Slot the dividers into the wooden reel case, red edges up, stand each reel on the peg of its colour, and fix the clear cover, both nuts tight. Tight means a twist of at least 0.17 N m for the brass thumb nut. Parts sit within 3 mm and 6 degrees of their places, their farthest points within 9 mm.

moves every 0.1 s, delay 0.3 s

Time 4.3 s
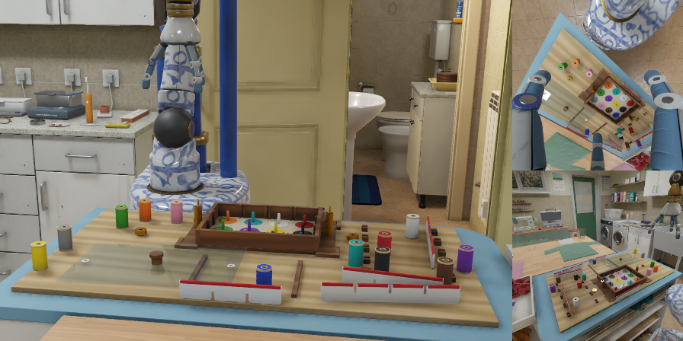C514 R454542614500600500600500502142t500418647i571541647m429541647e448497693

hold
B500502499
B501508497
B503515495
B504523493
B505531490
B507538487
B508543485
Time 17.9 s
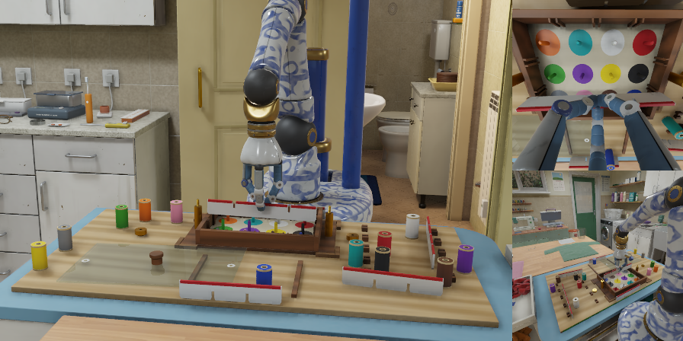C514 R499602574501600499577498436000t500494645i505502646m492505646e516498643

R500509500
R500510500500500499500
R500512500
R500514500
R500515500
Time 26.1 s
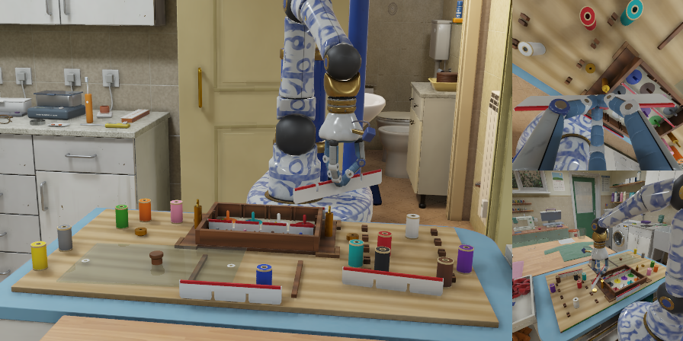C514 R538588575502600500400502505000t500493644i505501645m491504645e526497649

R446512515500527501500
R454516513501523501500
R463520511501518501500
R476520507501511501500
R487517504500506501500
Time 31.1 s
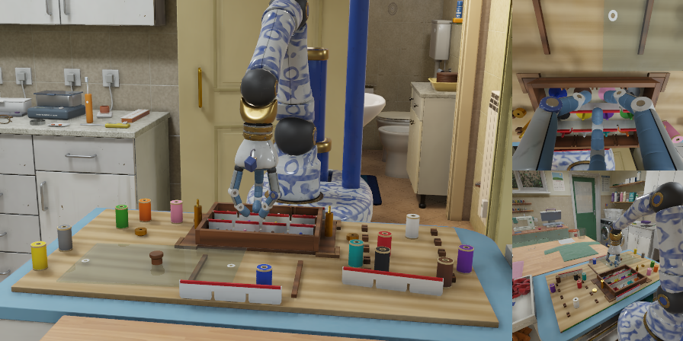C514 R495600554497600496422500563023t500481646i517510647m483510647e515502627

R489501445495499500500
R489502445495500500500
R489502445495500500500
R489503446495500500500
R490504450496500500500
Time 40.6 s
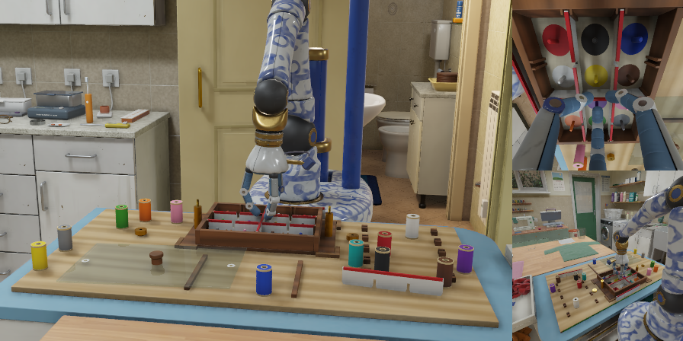C514 R502605579495600500436497423021t500484646i519512647m485508647e519498644

R526497469500480499500
R527500467500480499500
R527500467500480499500
R527500468500480499500e491510471
R526500468500480499500
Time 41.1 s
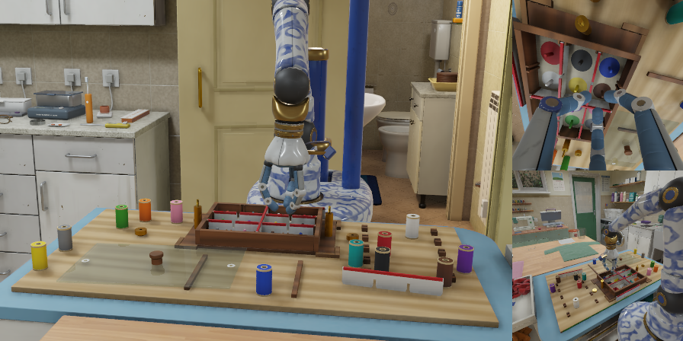C514 R512600565496600500460498408023t500481646i517510647m483510647e518499639

R526500468500480499500
R527500468500480499500
R527500467500480499500
R527500467500480499500
R526501468499480499500
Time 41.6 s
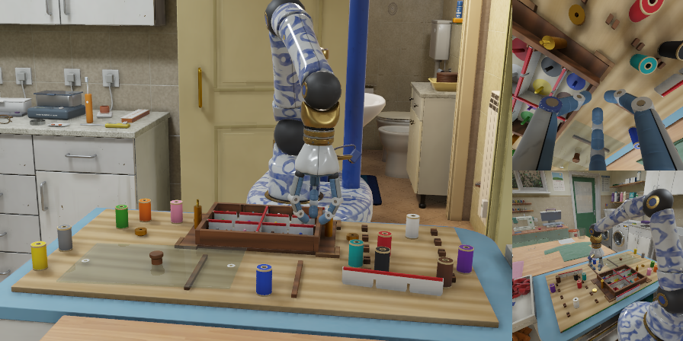C514 R526600548497600500496500400023t500481646i517510647m483510647e514505623

R526501468499480499500
R527501468500480499500
R527501467500480499500
R526502468499480499500
R525502469499481499500
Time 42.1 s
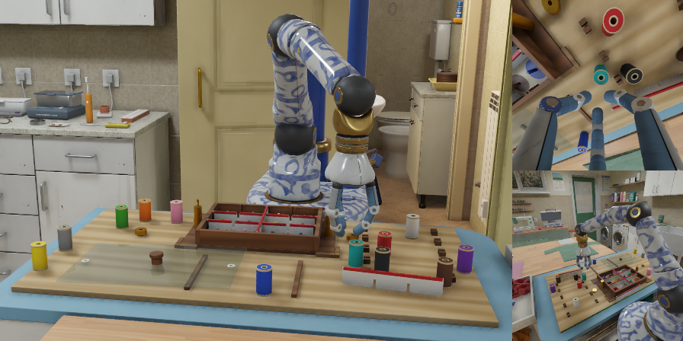C514 R540600531498600500532501405023t500481646i517510647m483510647e515515606

R523503472500483499500
R519504477500486499500
R513504484499490499500
R508504490499494499500
R504503495499497500500
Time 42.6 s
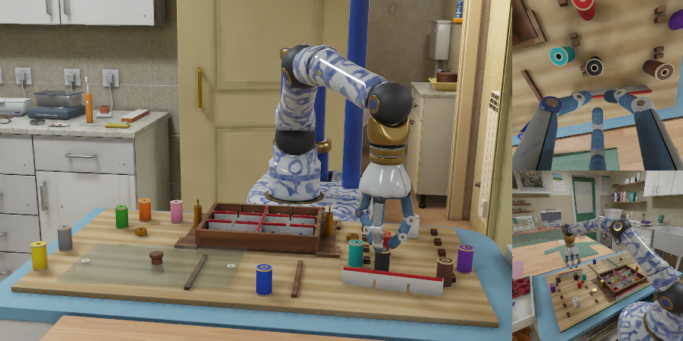C514 R553601515500600501562501421023t500481646i517510647m483510647e522530591

R502502497
hold
hold
hold
hold
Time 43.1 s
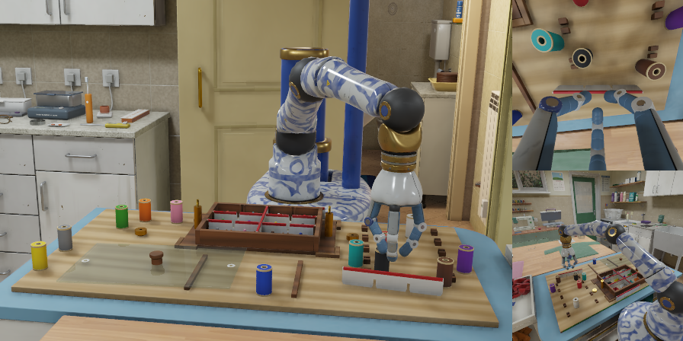C514 R556603511500600500568500427023t500481646i517510647m483510647e527537586

hold
R500505500
R500511501
R500516501
R500518501
R500517501
R500515500500499499500t500502500i497499500m503499500
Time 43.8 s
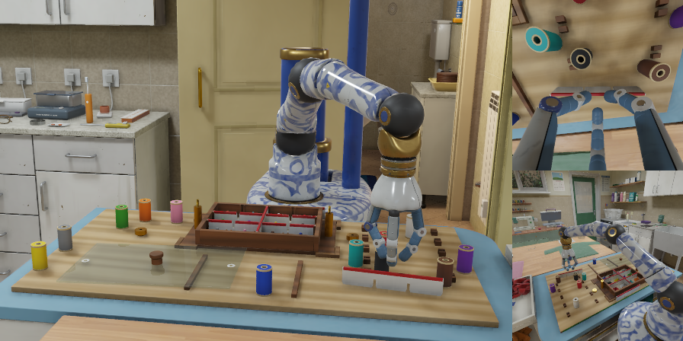C514 R556606511500600500568500427023t500481646i517510647m483510647e526537586

R500510500t500504500i495497500m504498500
R500505500m504497500
Rt500504500i495497500m504497500
Rt500504501i495497500m505497500
R500500500t500504501i495497500m505498500
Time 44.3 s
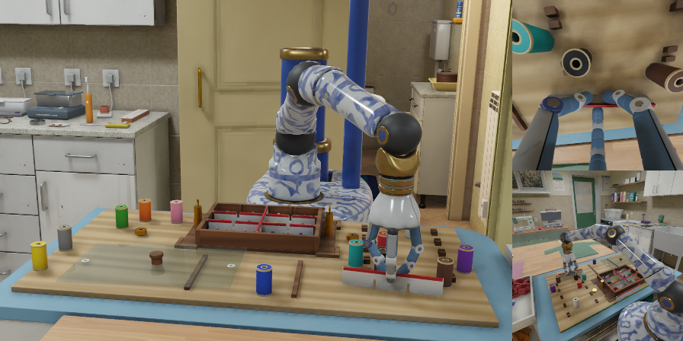C514 R556613511501600500569500427017t500483646i514508647m486509647e525538585

Rt500505500i495497500m505497500
Rt500506499i499499499m501500499
Rt500506499
Rt500506499
Rt500505497i491496496m509494495
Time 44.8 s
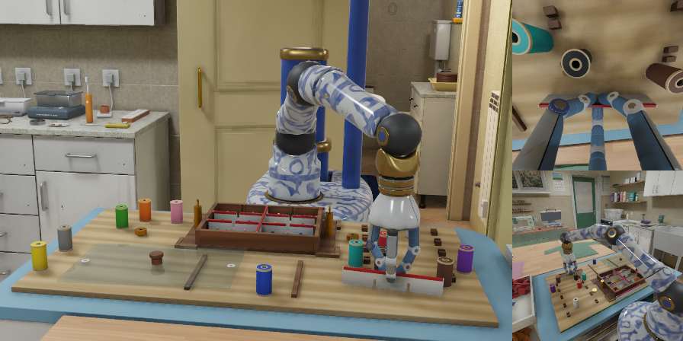C514 R556613511501600500569500427005t500489647i509504647m490506648e525538585

R500498500t500516490i476487484m525485483
R499493501500501500500t500526480i466481469m536478467
R498485503500502500500t500529477i464481464m537477463
R493475511500507500500m536478464
R487468521500513500500
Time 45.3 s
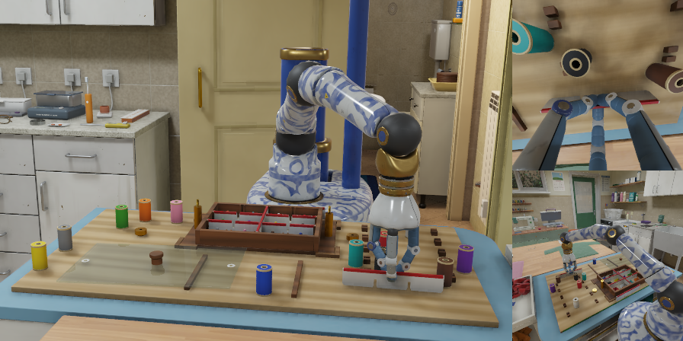C514 R556613511501600500568500427000t500493646i506502645m491506646e525538585

R479469533501520500500e481461531
R474476542501526501500e479457539
R470484548501530501500
R469490550501531500500
R468495550501532500500
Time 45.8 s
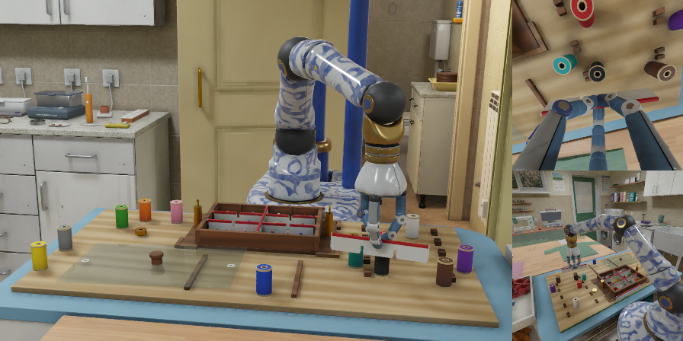C514 R548599524500600499546499411000t500494645i506502645m492506646e518522598

R468498551501532500500
R469499551501532500500
R468501551501532500500
R468502550501531500500
R469503548501530500500
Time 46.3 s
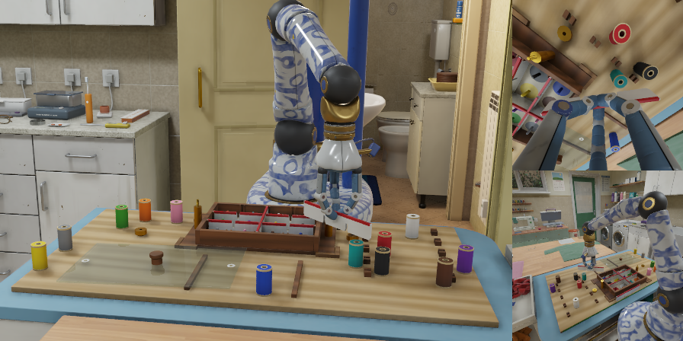C514 R534596547500600499496499400000t500494645i506502645m492506646e515506619

R473505542502527500500
R478507534502522500500
R485508524501515500500
R491507515500509501500
R496506508501504501500
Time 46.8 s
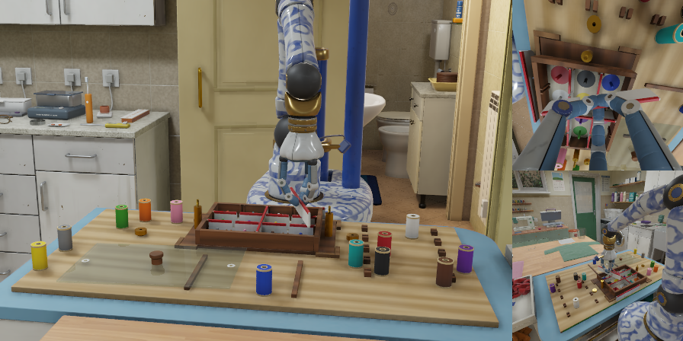C514 R519598572500600499447499415000t500494645i506502645m492506646e520497642

R498504503501502500500
hold
hold
hold
hold
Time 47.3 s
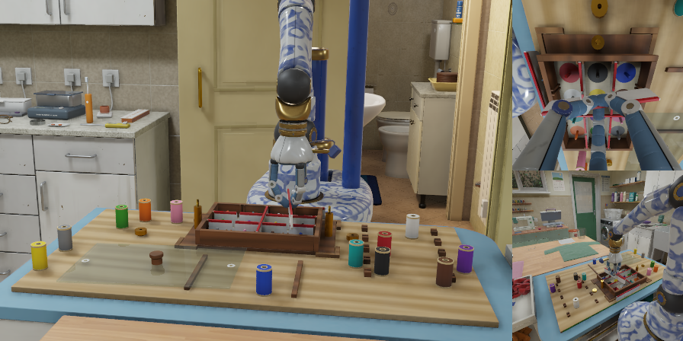C514 R516601577500600500437500423000t500494645i506502645m492506646e522497647

hold
R500500500500502501500
R500501500499504502500
R501503500499507502500
R501504501499509502500
R500506501499508502500
R500507501499505502500
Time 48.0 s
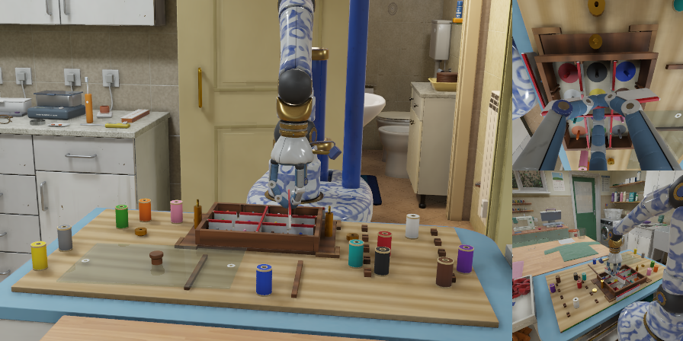C514 R516602577498600499434498425000t500494645i506502645m492506646e522497647

R500508500
R500508500
R500510500
R500513500i465482465
R500515499
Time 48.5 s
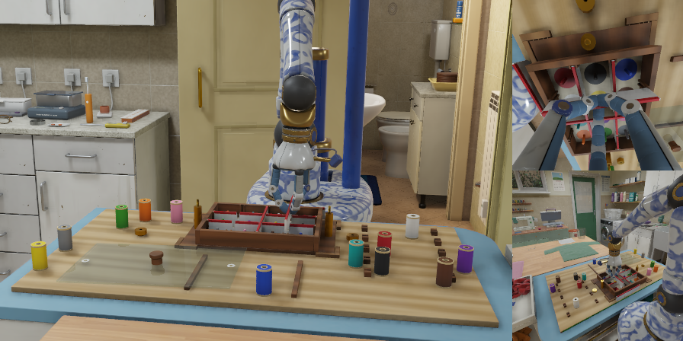C514 R516605578495600498427495432000t500494645i506502645m492506646e522497646

R500515499
R500514499
R500514499
R500511500
R499509500
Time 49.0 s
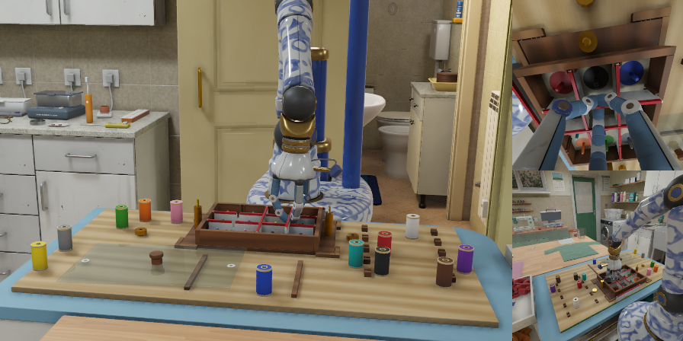C514 R516612578495600498427495432000t500494645i506501645m493506646e520498642

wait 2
R500506499t500515491i480490486m520487486
R500504499t500500501i499500500m501500500
R500502499t500499500i501500500m499500500
R499501500t500499500i501501500m499500500
Rt500499498i501501499m499500499
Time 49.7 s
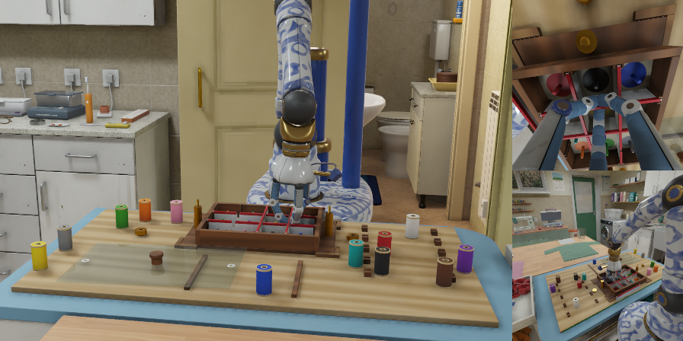C514 R516613578495600498427495432000t500494645i506502645m493507645e519498641

R500499500t500499499i502502500
Rt500495500i505505500m495501500
R500497499t500494501i507507501m494501500
R500492499t500494501i508508502m494501501
R500485500i508508503m498500501
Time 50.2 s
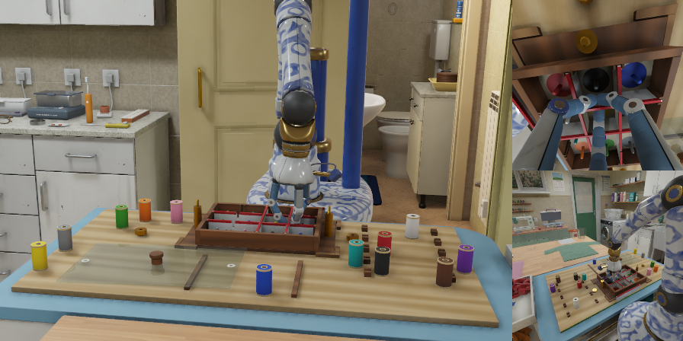C514 R516613578495600498427495432006t500490645i509503645m489508646e519498641

R500474500i503503502
R499465500i499499500m501499500
R499467500i498498500
R500476500
R500486500i499499500
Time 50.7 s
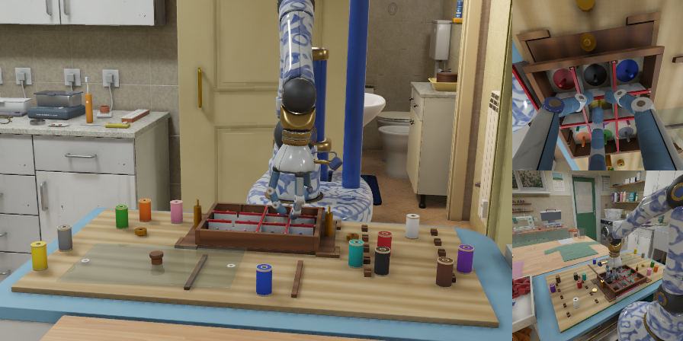C514 R516602577495600498427495432019t500484646i517510647m485509647e523497648

R500493500
hold
hold
hold
B500498500
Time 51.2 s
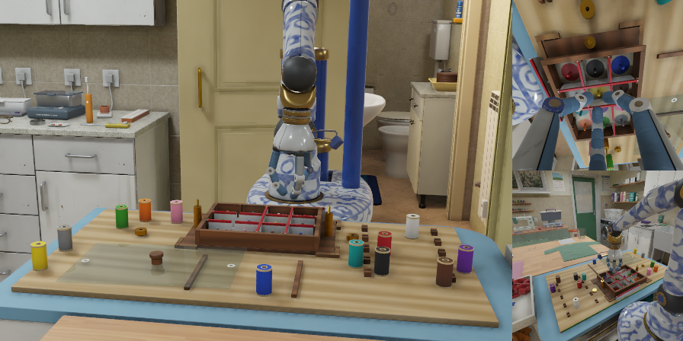C514 R516595578495600498427495432017t500484646i515509647m485508646e524496651

B500491500
B500481500
R498500500 B500470500
B500462500
B500455501
B500449501
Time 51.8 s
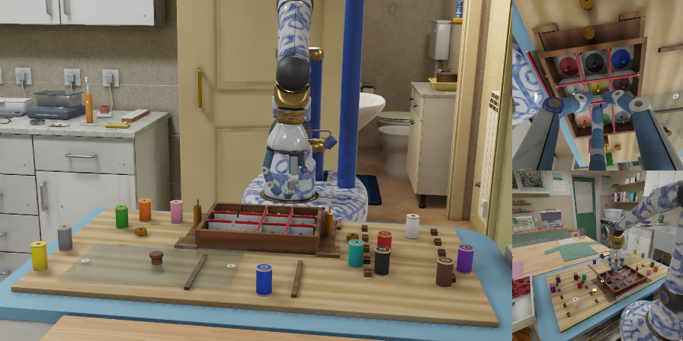C514 R509595579495600498427495432017t500484646i515509647m485508646e517496652

B500444501
B500442500
B500442500
B500444500
B500448501
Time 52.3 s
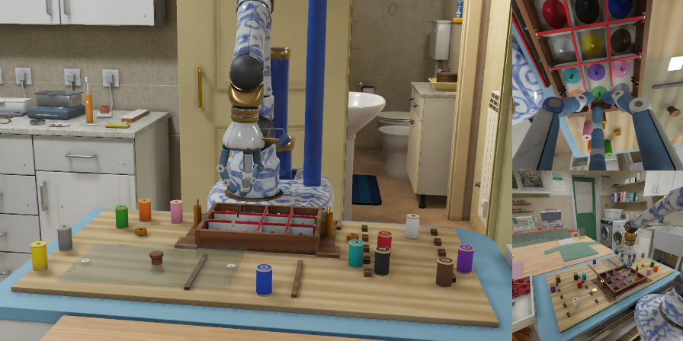C514 R485595583495600498427495432017t500484646i515509647m485508646e497496656

B500454501
B500461501
B500469500
B499478500
B499489500
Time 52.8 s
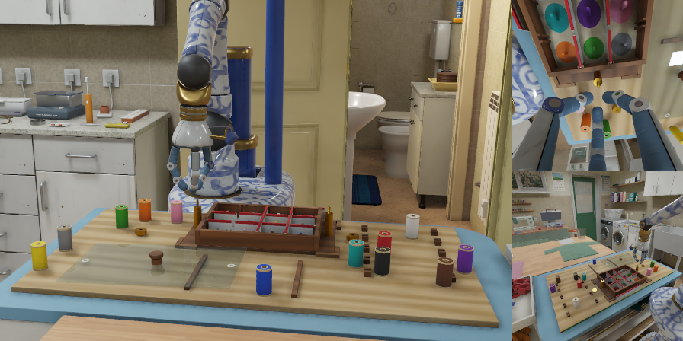C514 R457595587496600498427495432017t500484646i515509647m485508646e465496661

hold
hold
hold
hold
R502500501499496500500
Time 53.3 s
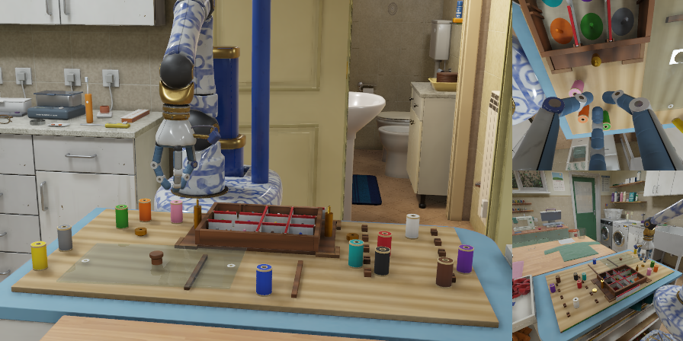C514 R451595589495600498427495432017t500484646i515509647m485508646e460496662

R505500502498491500500
R508500504497482501500
R512499505496474501500
R515499507496469502500
R516499507495467502500t500499500
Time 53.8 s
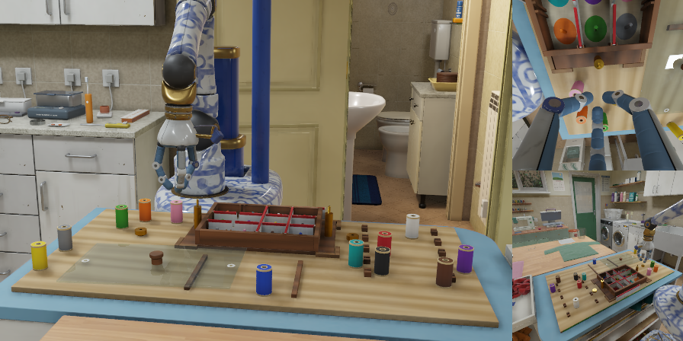C514 R453595589496600496434494425017t500484646i515509647m485508646e460496664

R516500508495465503500t500503499i495497498m505497498
R516500508495465504500t500500501i499499500m501500500
R516500508495465504500t500504498i494496497m506497497
R516500507495466505500t500499501i502501501m499501501
R516500507495466506500
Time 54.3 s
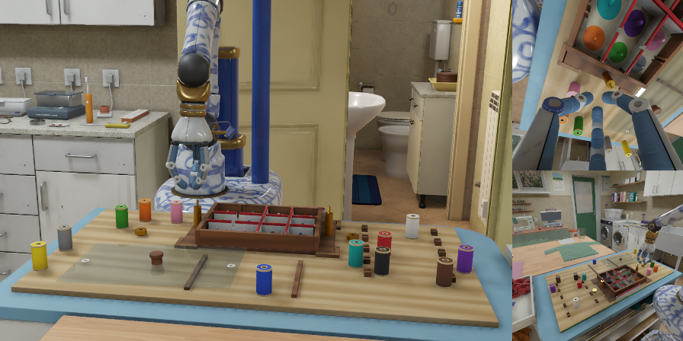C514 R461595592496599485486485402014t500485646i513507646m487507646e465496673

R517500507495465506500
R516500508496465507500
R516500508496466508500
R516499507495466508500
R517500507495466509500
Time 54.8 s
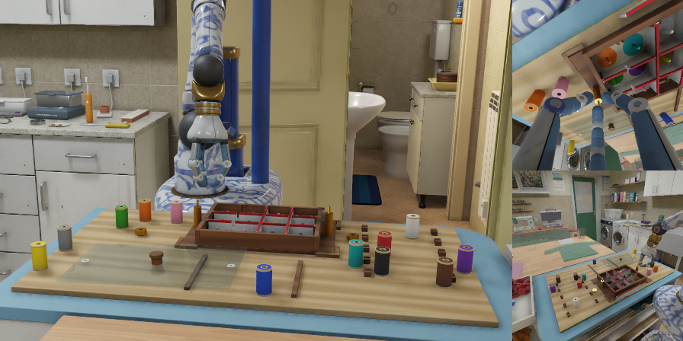C514 R470595596499597474548478415015t500484647i514508647m487508646e466497683

R517500507496466510500
R516500507496467510500
R516500507496467511500
R516500507496467511500
R518500505496467512500
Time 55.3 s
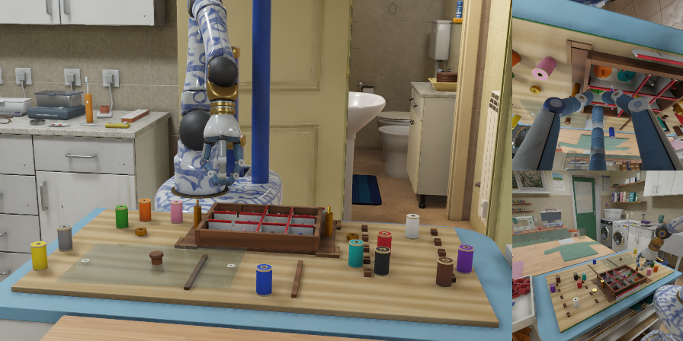C514 R478595599501594467591486461015t500484647i514508647m487508646e463498690

R519500504496468513500
R520500504495468514500
R520500504496468514500
R519500505496468514500
R519501506496469515500
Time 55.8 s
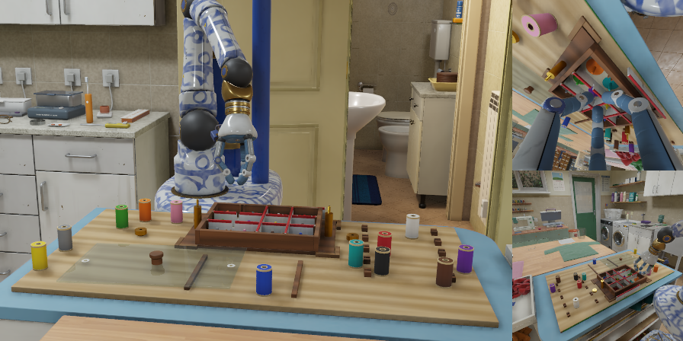C514 R488595602501592460598507520015t500484647i514508647m487508646e459499693

R518501507496469516500
R517501508496469517500e501500499
R516501509496469517500
R515501510496470517500
R514502510497471518500
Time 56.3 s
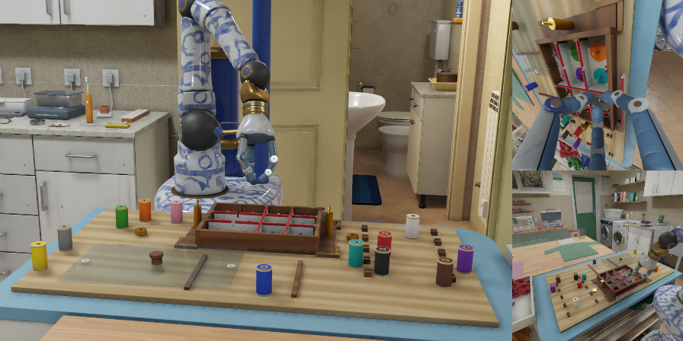C514 R498595605500589454566534567015t500484647i514508647m487508646e457499691

R514503510497471519500
R514504509496471520500
R514504509496471520500
R514504508497472520500
R516505508497472521500
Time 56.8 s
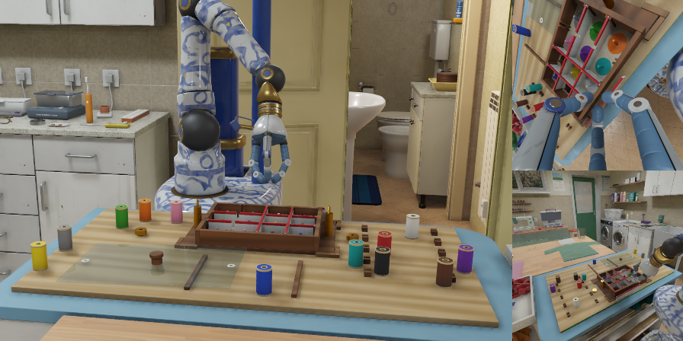C514 R506596610497585447501553585015t500484647i514508647m487508646e458498688

R517507507497473522500
R517509507497473522500
R515510507497476520500
R513511506497480517500
R509512504498486512500
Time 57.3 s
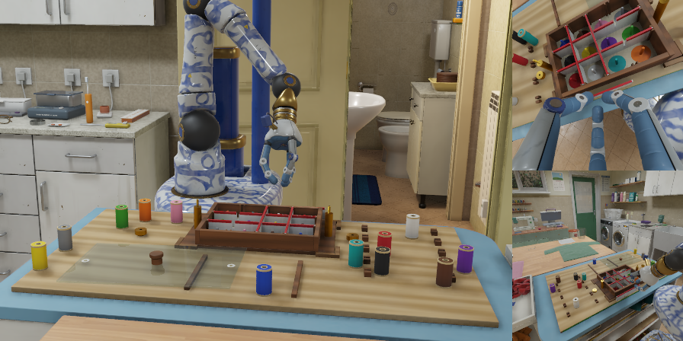C514 R514599613493580440446548570015t500484647i514508647m487508646e461497680

R505512502499491508500
R501509501
R501505501
R500502500500500500500
R500500500
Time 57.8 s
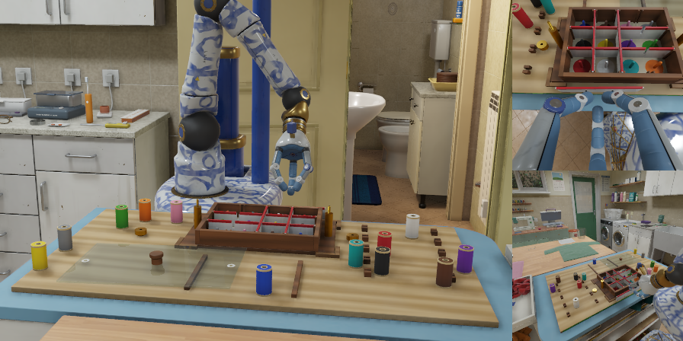C514 R519605615491575435419533549015t500484647i514508647m487508646e471497664

hold
hold
hold
R498502494
R496505489
R495508485
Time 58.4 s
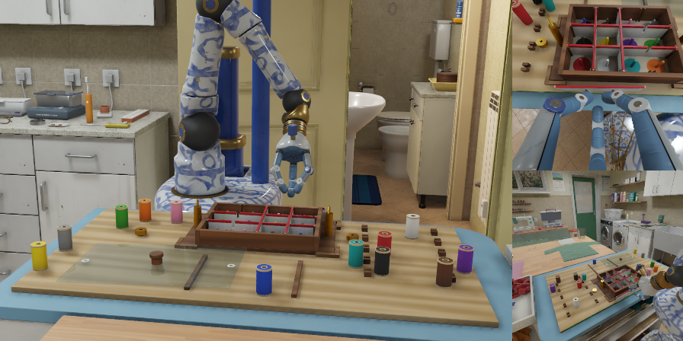C514 R519605616491575435419533549015t500484647i514508647m487508646e471497663

R495510485
R497510489
R498509495500501500500
R499506499
R500504500
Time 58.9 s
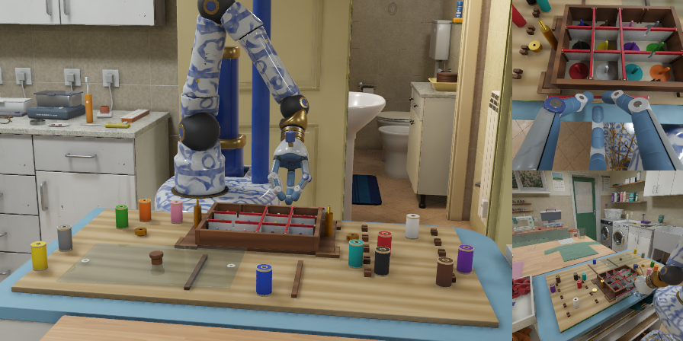C514 R517610609491576435419533549015t500484647i514508647m487508646e473498658

R500502500
hold
hold
R500501500
R500502500
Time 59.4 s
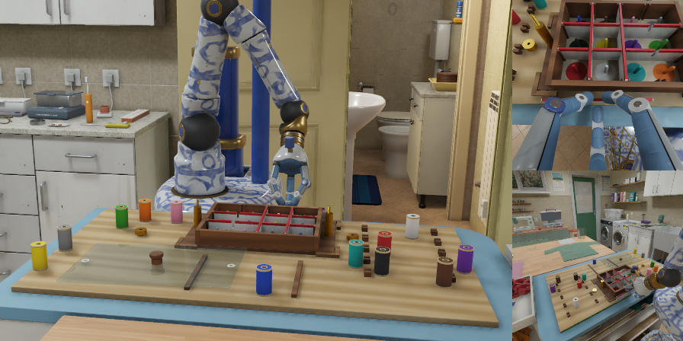C514 R517612609491575435420533550015t500484647i514508647m487508646e475499655

hold
hold
Ri499501500
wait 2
R500501501
R500500503
R500500504
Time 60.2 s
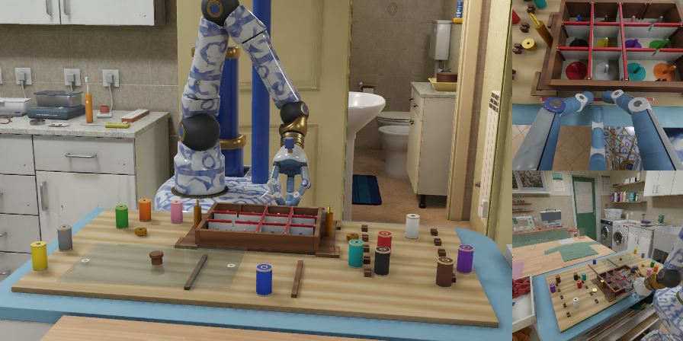C514 R517612609491575435420533550016t500484647i514507647m487508646e475499654

R500500504t500500499
R500499502i498502499
hold
R500499500i499501500
Ri501500500
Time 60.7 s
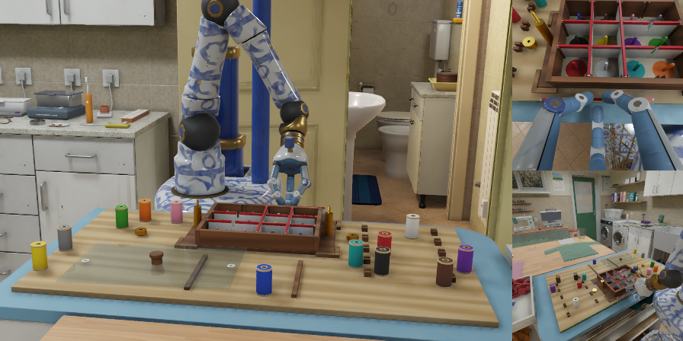C514 R517612610491575435420533550016t500484646i514507647m487508646e475499655

Rt500500501i501499501
hold
hold
hold
hold
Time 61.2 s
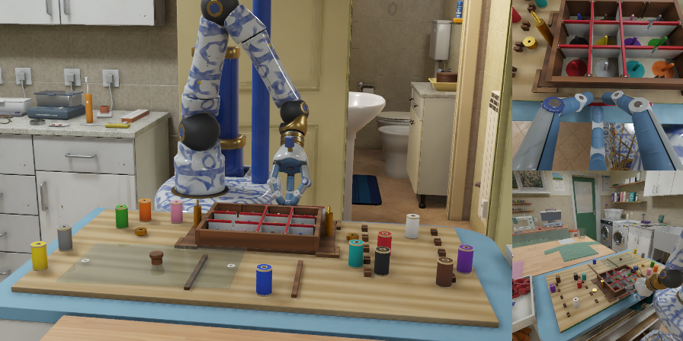C514 R517612610491575435420533550015t500484647i513508647m487508646e475499655

R500502498
R500505497
R499508496
R499508496t500503500i497498500m502499500
R499506496t500506500i495497500m504498500
R500504497
Rt500506500i495497500m504497500
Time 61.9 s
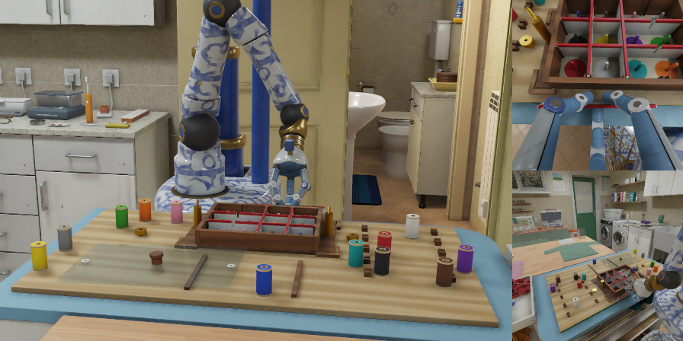C514 R517614609491576435420533550015t500484647i513508647m487508646e476499653

Rt500506500i495497500m499500500
Rt500501499i494497499
Rt500507496i491495494m510494494
Rt500518488i478487482m526485483
Rt500528480i467481467m536479468
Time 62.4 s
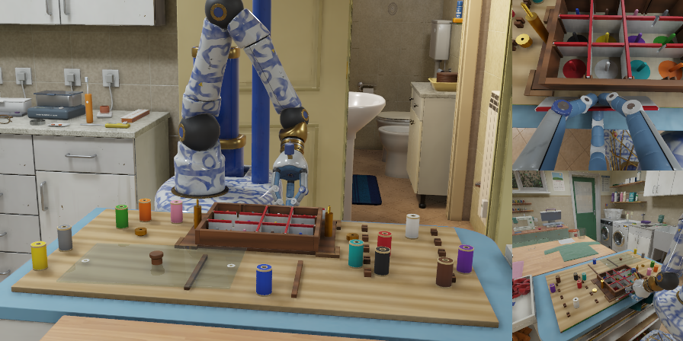C514 R517615608491575435420533550004t500492647i507504648m488507647e478500650

Rt500530477i465481463m537479464
hold
R500499501i466481464
R500495504
R500489507
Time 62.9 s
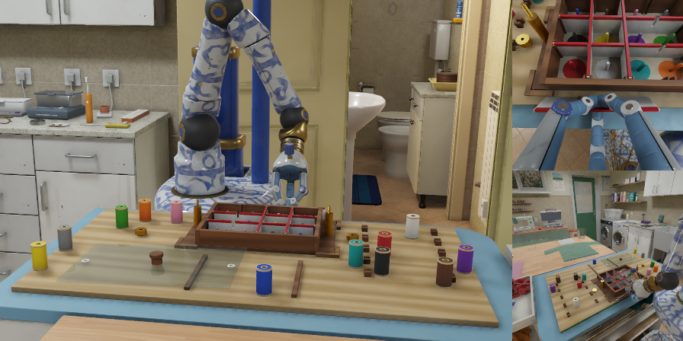C514 R517615608491575435420533550000t500494645i505502645m491505646e478500650

R500478506500501499500
R499468502500503499500
R494464496500509496500
R489465489499517492500
R484474483500525489500
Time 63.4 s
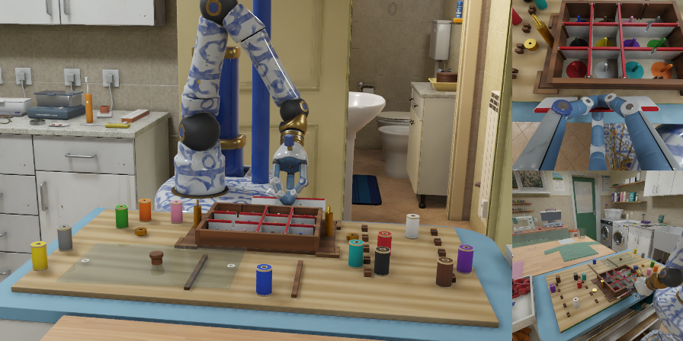C514 R517609610491576435421534551000t500494645i505502645m491505646e474498657

R481485480501530487500
R479494478503532485500
R477497477504532485500
R477498477506531485500
R478499477508531484500
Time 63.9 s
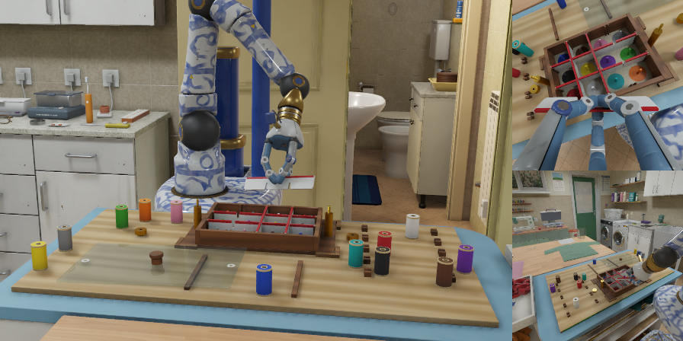C514 R508596602479580444459545579000t500494645i505502645m491505646e465496671

R477500478509530484500
R477500478511529484500
R477501477512529484500
R477502477513528483500
R478504479513524485500
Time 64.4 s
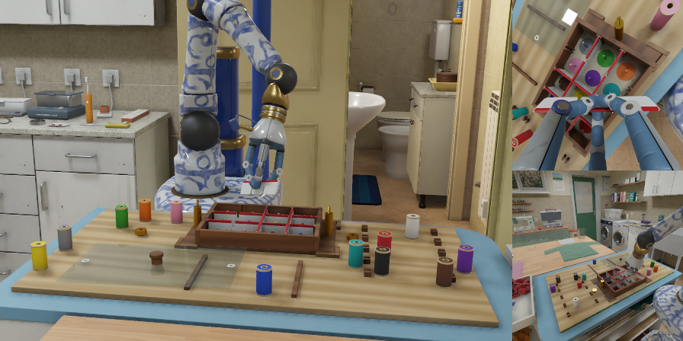C514 R495596591480593469520534592000t500494645i505502645m491505646e465496665

R481506483512519487500
R487508488509514490500
R491508492506509494500
R496506496503504497500
R499504499
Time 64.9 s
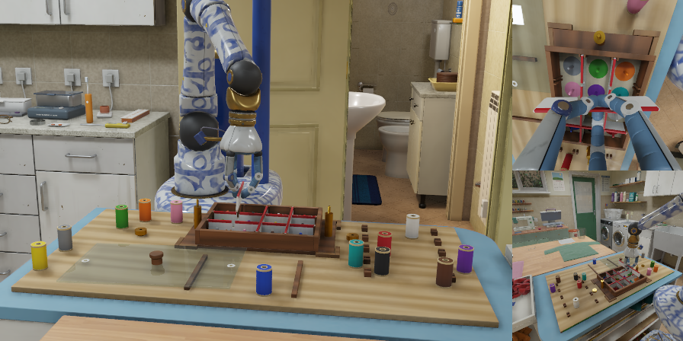C514 R486599582498600496560505580000t500494645i505502645m491505646e462498652

R500502500500500500500
hold
hold
hold
hold
